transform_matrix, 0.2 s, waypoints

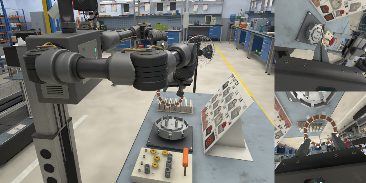R 517 60 235, -20 68 -71, -96 -29 0, 74. L 492 145 242, 21 -67 -71, 20 -68 71, 3. Base. Camera 493 -869 575, -15 92 -36, 99 15 -2
right matrix: 0.203 -0.958 -0.204 0.517 -0.677 -0.288 0.677 0.060 -0.707 0.001 -0.707 0.235; gripper: 0.074
left matrix: 0.957 0.203 0.208 0.492 0.290 -0.679 -0.674 0.145 0.004 0.706 -0.709 0.242; gripper: 0.003
base: 0.000 0.000 0.000

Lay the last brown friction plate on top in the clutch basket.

right matrix: 0.202 -0.958 -0.204 0.508 -0.678 -0.287 0.677 0.092 -0.707 0.002 -0.707 0.201
left matrix: 0.957 0.208 0.202 0.493 0.290 -0.677 -0.676 0.146 -0.004 0.706 -0.708 0.242; gripper: 0.000
base: 0.000 0.000 -0.001
